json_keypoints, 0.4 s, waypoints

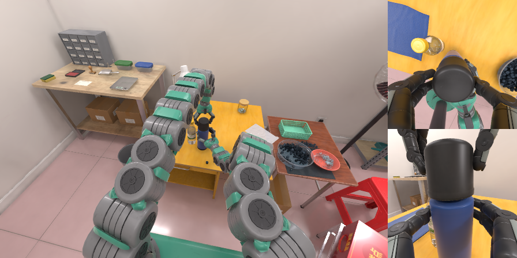R 796 84 170, 83 56 0, 56 -83 1, 65, tips 0 -42 145, 12 40 146, -12 40 146. L 798 88 250, 0 0 -100, 26 -97 0, 64, tips 0 43 145, 12 -39 146, -12 -37 146. Camera 31 14 942, 70 13 -70, 17 -98 0
{"right": {"points": [696.8, 16.4, 169.8, 772.3, 118.9, 169.9, 820.0, 48.4, 170.4], "thumb": [0.0, -41.9, 145.2], "index": [11.5, 40.2, 146.5], "middle": [-11.5, 40.4, 146.5]}, "left": {"points": [797.9, 87.8, 370.1, 809.1, 47.6, 250.0, 787.2, 128.7, 250.2], "thumb": [0.0, 43.0, 145.0], "index": [11.5, -38.7, 146.0], "middle": [-11.5, -37.3, 146.4]}}

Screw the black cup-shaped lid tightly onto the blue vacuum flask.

{"right": {"points": [700.8, 9.3, 169.8, 773.2, 111.3, 170.0, 816.7, 56.2, 170.3], "thumb": [0.0, -7.5, 135.6], "index": [11.5, 12.5, 140.6], "middle": [-11.5, 12.7, 140.7]}, "left": {"points": [798.7, 89.5, 367.9, 777.5, 62.1, 247.9, 819.4, 117.2, 247.9], "thumb": [0.0, 8.6, 136.2], "index": [11.5, -11.0, 140.0], "middle": [-11.5, -9.8, 139.6]}}
